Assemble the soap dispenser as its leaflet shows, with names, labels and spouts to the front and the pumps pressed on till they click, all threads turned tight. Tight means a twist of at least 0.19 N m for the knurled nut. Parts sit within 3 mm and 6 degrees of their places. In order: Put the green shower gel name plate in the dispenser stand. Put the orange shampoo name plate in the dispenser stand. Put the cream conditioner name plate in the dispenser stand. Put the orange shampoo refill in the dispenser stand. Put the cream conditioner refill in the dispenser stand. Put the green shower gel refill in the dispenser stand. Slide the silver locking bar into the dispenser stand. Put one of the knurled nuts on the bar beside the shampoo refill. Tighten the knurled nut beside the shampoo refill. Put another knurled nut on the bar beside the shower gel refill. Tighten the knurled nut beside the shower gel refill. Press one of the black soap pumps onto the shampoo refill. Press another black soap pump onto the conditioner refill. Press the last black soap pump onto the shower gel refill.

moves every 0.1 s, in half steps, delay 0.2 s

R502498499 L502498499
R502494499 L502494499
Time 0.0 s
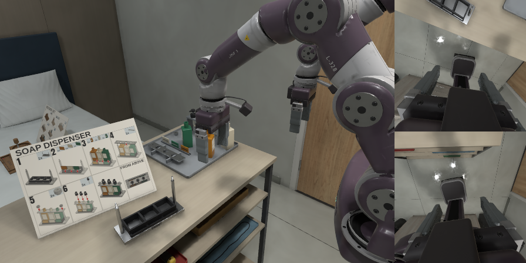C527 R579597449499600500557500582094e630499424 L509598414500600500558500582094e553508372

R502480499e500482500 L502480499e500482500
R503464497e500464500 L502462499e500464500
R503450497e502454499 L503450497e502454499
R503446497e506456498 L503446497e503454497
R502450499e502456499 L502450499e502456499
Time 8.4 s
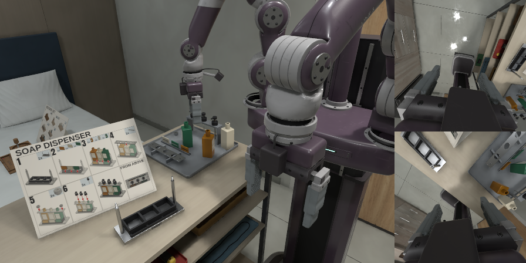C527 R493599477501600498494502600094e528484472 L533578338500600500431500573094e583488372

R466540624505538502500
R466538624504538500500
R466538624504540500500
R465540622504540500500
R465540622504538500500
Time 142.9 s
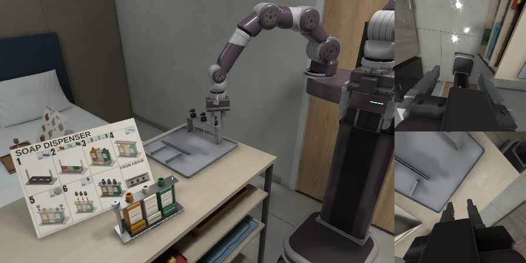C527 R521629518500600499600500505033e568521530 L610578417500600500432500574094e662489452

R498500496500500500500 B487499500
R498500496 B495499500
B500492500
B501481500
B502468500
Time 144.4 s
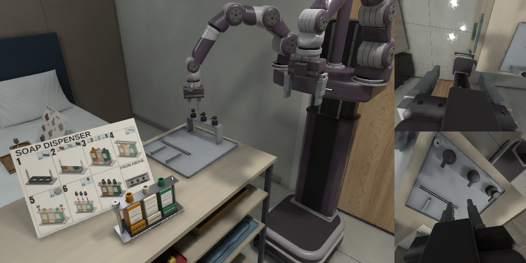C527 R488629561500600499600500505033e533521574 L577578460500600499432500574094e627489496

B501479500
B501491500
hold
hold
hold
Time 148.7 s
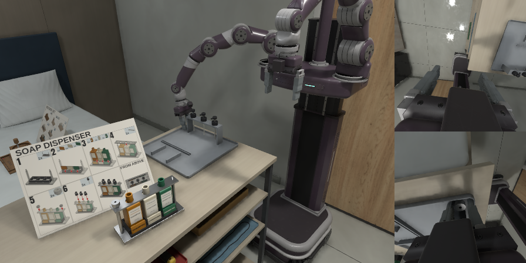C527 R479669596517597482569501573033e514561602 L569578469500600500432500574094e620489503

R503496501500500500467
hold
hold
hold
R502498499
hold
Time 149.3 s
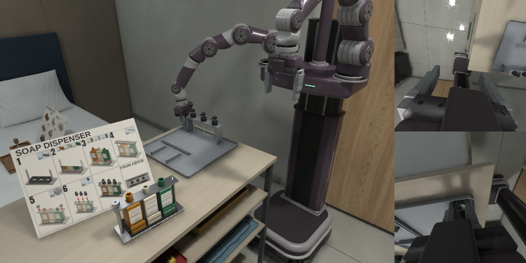C527 R479669596517597482569501573024e514560603 L569578469500600500432500574094e620489503

hold
R502478499
R502454499
R502426499
R504406498
R507394495499492498500
R511394491501482497500
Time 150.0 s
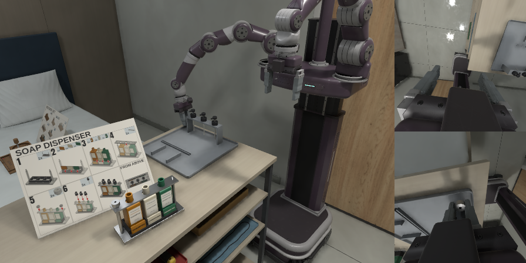C527 R479661596516597482569501573024e515552602 L569578469500600500432500574094e620489503

R516402482501464497500
R519416477499452498500
R519436477499456498500
R515456483499466498500
R512472488502474499500
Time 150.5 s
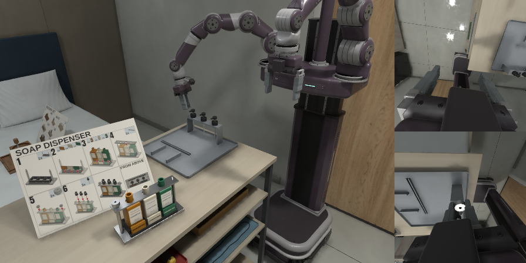C527 R482634592520597488547501588024e520528597 L569578468500600500432500574094e620489503

R512482488502474499500
R519494479500456500500
R524502468500438500500
R524518468500438500500
R520536474500450500500
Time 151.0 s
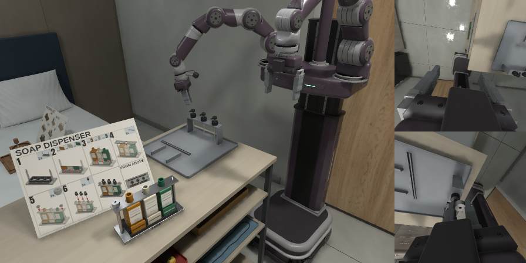C527 R485629588523597494521501598024e521525593 L569578469500600500432500574094e620489503

R514558486500470500500
R507572495500488500500
R513582499
R494502500500500500500 L496500500
hold
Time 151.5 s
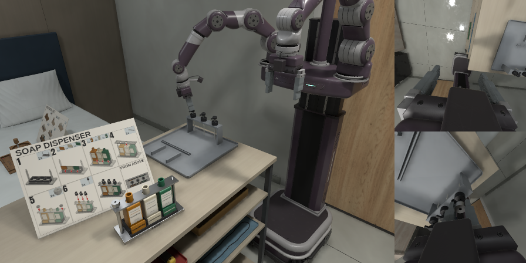C527 R488635583522598503484501599024e521529587 L570578469500600500432500574094e620489502

hold
hold
hold
R504500500
hold
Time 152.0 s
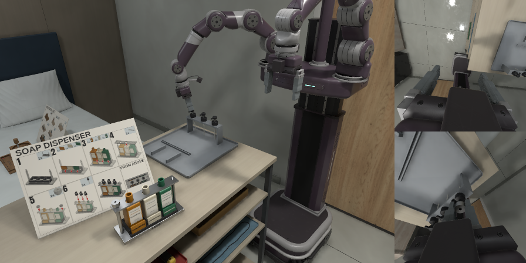C527 R487635583523597504483500599024e521529587 L569578468500600500432500574094e620489503

hold
hold
R503500501
R503498501 L503496501
R503488501e497490499 L503486501e497488499
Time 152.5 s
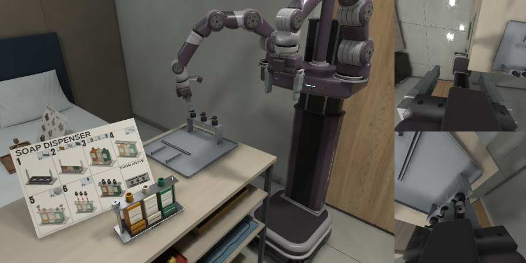C527 R487635583523597503483500599024e521528587 L569578468500600500432500574094e620489503

R502472499e497474499 L503472501e497470499
R502454499e499458498 L504456500e499458498
R503444501e502452499 L504446500e500454500
R503440501e502450499 L504442498e500452500
R504446500e500454500 L504450500e499454498
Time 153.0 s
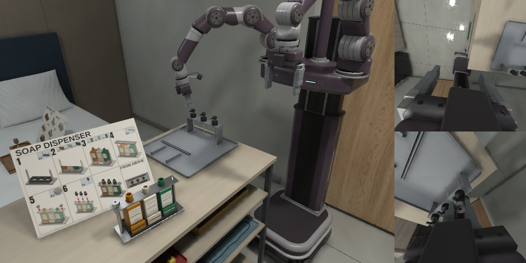C527 R487628583523597503484501599024e521520587 L569571469500600500432500574094e620481503

R502454499e499458498 L504458498e497458499
R502460499e497462499 L502462499e497464497
R502470499e495470498 L502470499e495466498
R504484500 L504484500e493478499
Le497492499
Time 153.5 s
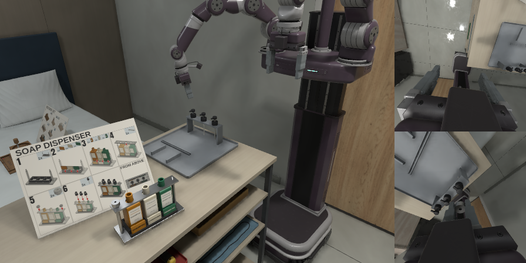C527 R487616583523597503484501599024e521509587 L569559468500600500432500574094e620469503

hold
hold
hold
hold
B500507501
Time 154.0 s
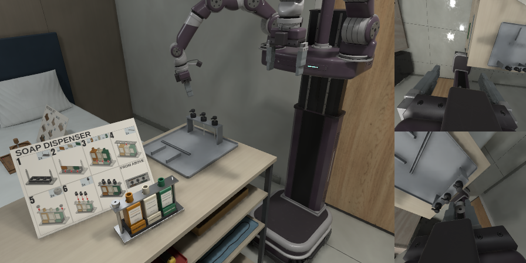C527 R487615583523597503484501599024e521508587 L569558469500600500432500574094e620468503

B500518502
B499532504
B498543505
B498553507
B498560508
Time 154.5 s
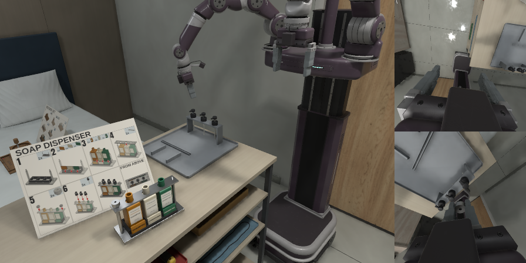C527 R492615576523597503483501599024e526508581 L575558462500600499432501573094e625468497

B498564508
B498565508
B498563508
B498558508
B499550507
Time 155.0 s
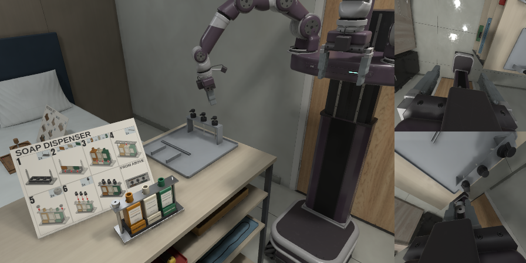C527 R516615548523597504480500598024e548508556 L602558437500600500430500571094e649468475

B499540505
B499528503
L494498508 B499515502
B502504501
B508500500
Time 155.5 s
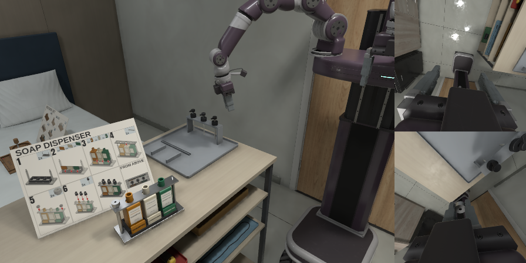C527 R533614529522597505478500598024e566508536 L622558420499600500428500570094e669468458

B516499500
B524499500
B532499500
B539500500
B545500500
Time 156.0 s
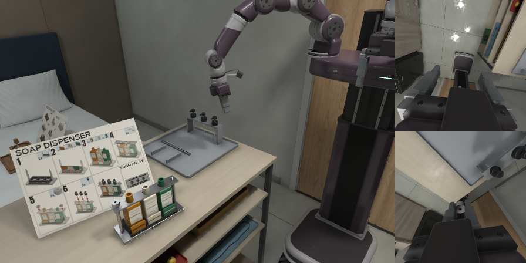C527 R527615525522597504478501598024e561508532 L615558416500600499428500570094e665468453

B550499499
B555499499
B559499500
B562499500
B564499500
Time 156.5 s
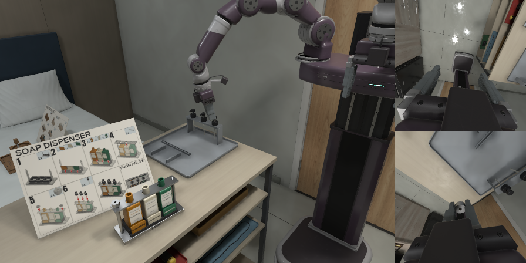C527 R506615504522597504478501598024e540508510 L594558395500600499428500570094e643468431

B565499499
B564499499
B563499500
B561499500
B558499500
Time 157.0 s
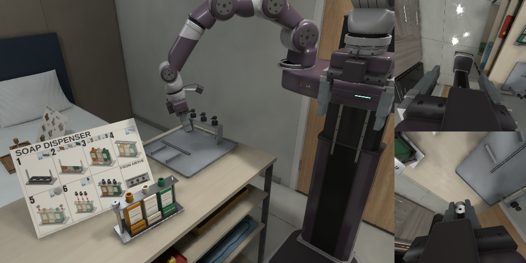C527 R482615480522597504478500598024e516508486 L570558371500600500428500570094e619468407

B553500500
B548500500
B542499499
B536499499
B529500500
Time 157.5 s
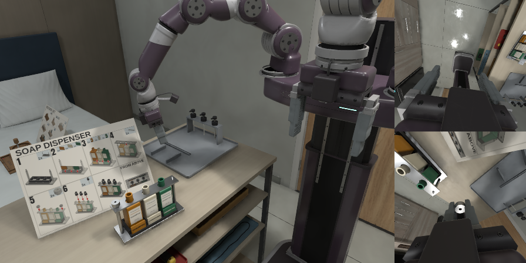C527 R463615461522597505479500598024e497508467 L551558351500600500428500570094e601468388

B521500500
B512500500
hold
hold
hold
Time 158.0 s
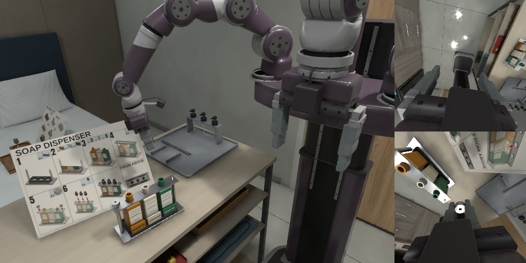C527 R456615454523597505479500598024e490508460 L544558344500600500429500570094e594468382

hold
hold
hold
hold
hold
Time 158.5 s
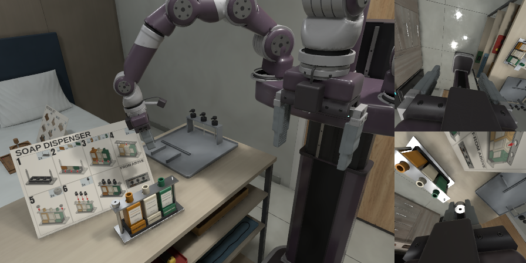C527 R457615454523597504479500598024e490508460 L544558344500600500429500570094e593468381

R506498500500496500500
R513504495499478503500
R521510486499454504500
R531516479498430507500
R537520474498412507500
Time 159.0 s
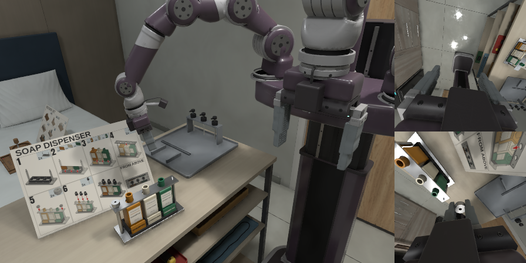C527 R459616453520598507463501593024e491508458 L544558345500600500429500570094e594468381

R541522471496406506500
R541522471493406505500
R541524471492404503500
R541526471492408503500
R533530473492422503500
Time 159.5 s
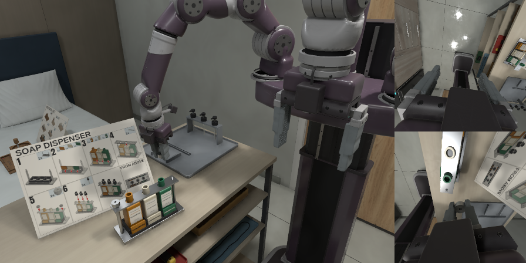C527 R468623446505599514406500533024e497506449 L545558345500600500429500570094e594468381

R526536478494442500500
R517536488496466499500
R509532497498486501500
R504518501
R503506501500500500500
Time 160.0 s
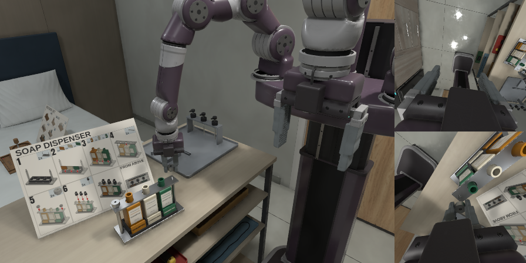C527 R473632441498599511401499488024e498509445 L545558344500600500429500570094e594468381

hold
hold
hold
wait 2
R503508501
R503520501
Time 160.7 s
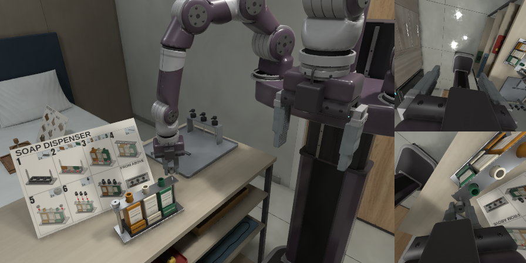C527 R473634441498599511401500488024e498512445 L545558345500600500429500570094e594468381

R503522501
R503518501
R503514501
R503510501
R503504501
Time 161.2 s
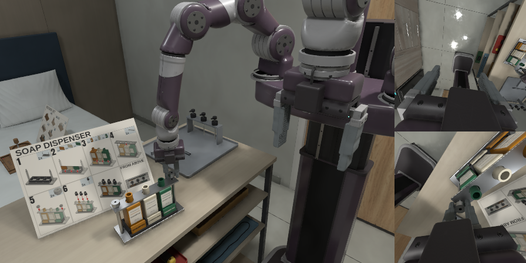C527 R473638441498599511401500487024e497516445 L544558345500600500429500570094e594468381

hold
hold
R503502501500500500510
R503502501500500500507
R502500499498500501500
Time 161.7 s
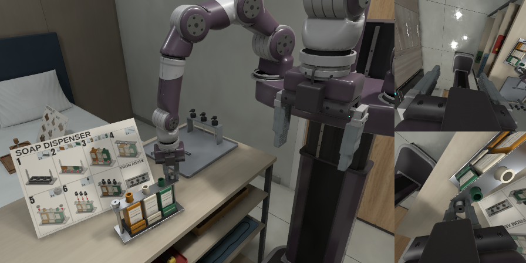C527 R473639441498599511401500488029e496517445 L545558345500600500429500570094e593468381

R504492494487500498500
R504486492478492497500
R501488497482456498500
R500494500493424498469
R502498499497442499500
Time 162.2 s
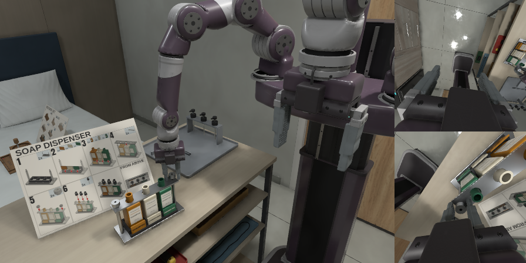C527 R474638440499600501402500482031e494514448 L545558345500600500429500570094e594468381

R502498499500476500500
hold
hold
R502500499
hold
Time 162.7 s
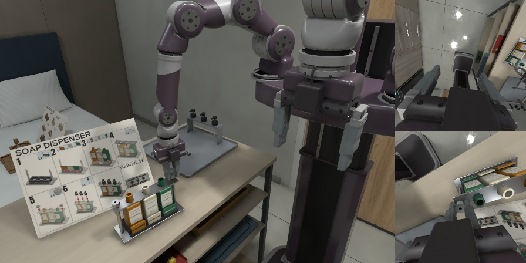C527 R474638440500600500413499451022e493514448 L545558345500600500429500570094e594468381

hold
hold
R502502499500544500500
R502502499500588500500
R502502499500610500500
R502500499500612500500
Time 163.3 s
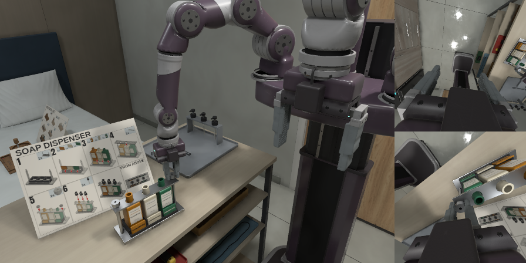C527 R474638440500600500402499480022e493515448 L545558345500600500429500570094e593468381

R502500499500612500500
R502500499500612500500
R502500499500612500500
R502500499500612500500
R502500499500612500500
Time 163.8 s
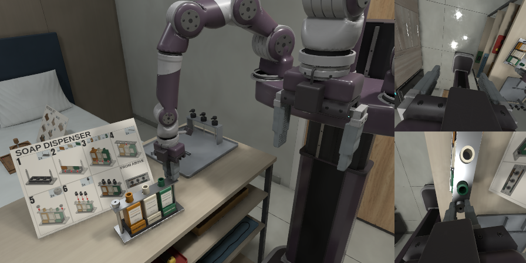C527 R474638440499600500431500573022e493515448 L545558345500600500429500570094e593468381

R502500499500612500500
R502500499500612500500
R502500499500614500500
R502500499500614500500
R502500499500612500500
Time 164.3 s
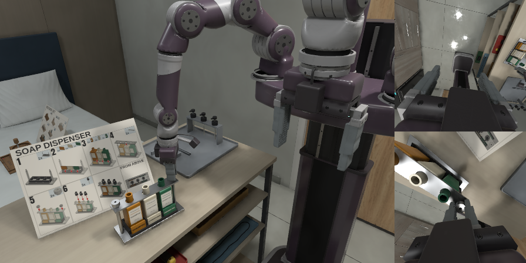C527 R473638440500600500526500597022e493515448 L545558345500600500429500570094e593468381

R502500499500612500500
R502500499500612500500
R502500499500612500500
R502500499500612500500
R502500499500614500500
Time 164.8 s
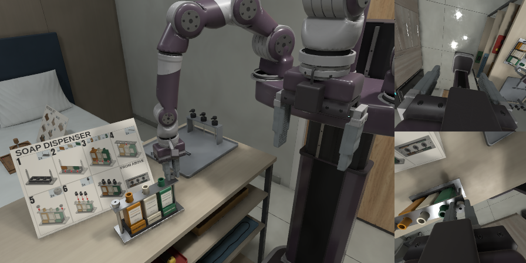C527 R474638440500600500592500539022e493515448 L545558345500600500429500570094e593468381

R502500499500612500500
R502500499500612500500
R502500499500608500500
R502500499500580500500
R502498499500550500500
